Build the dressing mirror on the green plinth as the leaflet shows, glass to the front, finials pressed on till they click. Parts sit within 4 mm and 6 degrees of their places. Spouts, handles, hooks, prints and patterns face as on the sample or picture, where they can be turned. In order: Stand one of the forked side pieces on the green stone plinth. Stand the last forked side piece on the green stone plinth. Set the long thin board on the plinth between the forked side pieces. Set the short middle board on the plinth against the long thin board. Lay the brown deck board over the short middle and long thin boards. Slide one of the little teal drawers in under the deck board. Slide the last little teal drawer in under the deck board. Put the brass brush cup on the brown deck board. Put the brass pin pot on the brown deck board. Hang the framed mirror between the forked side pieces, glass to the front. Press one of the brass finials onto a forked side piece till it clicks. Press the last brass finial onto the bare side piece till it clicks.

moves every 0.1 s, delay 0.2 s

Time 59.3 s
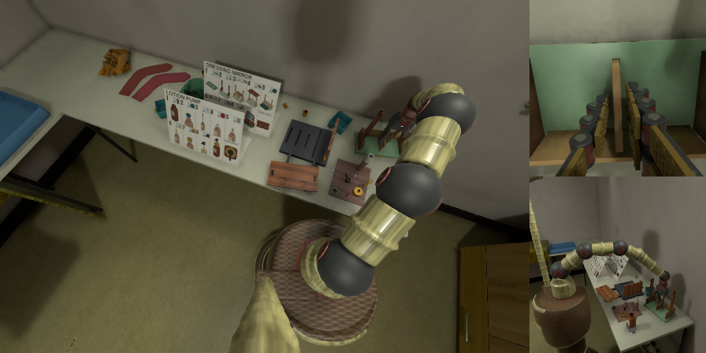C567 R653730398498600499401498515019e603599329 E502567

R496459474
R494457466500501500500
R492458462
R488460462500503500500
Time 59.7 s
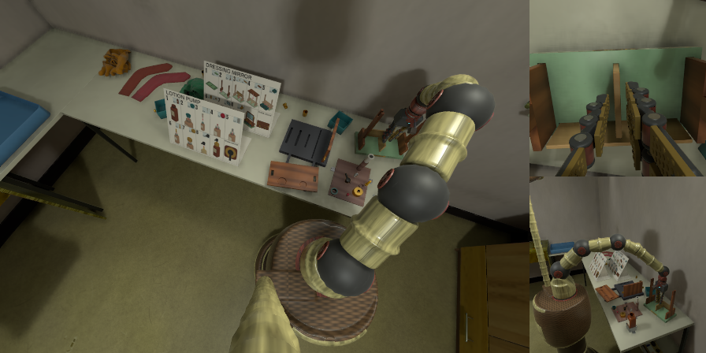C567 R652717393498600500401498515019e601587323 E502567

R482463464499505500500
R473468466499509500500
R465474468500513500540
R458482474500517500540
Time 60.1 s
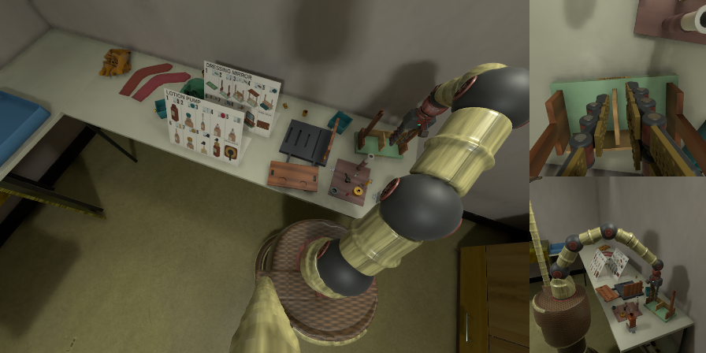C567 R648700379499600501402499519019e595568312 E502567

R455489480500519501540
R455497486500519501540
R456501489500519500540
R456503491500519500540
